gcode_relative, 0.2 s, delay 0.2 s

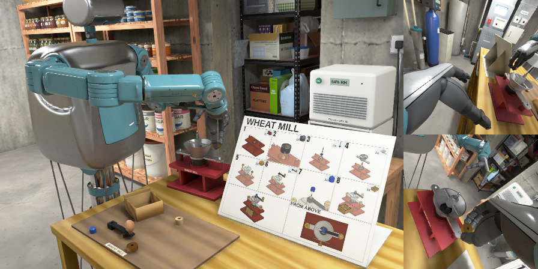R 535 -50 175, -1 0 -100, -22 98 0, 19, tips 15 28 124, 25 62 125, 6 63 126. L 388 216 167, 4 -82 -57, -99 -12 9, 96, tips 15 12 123, 21 -106 124, 4 -106 125. Base. Camera 1002 -1079 550, -43 85 -29, 90 43 -7

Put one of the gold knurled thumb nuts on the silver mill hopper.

T1 G91 G1 X0.0 Y0.1 Z-4.1 A0.0 B0.0 C0.0 S4.9
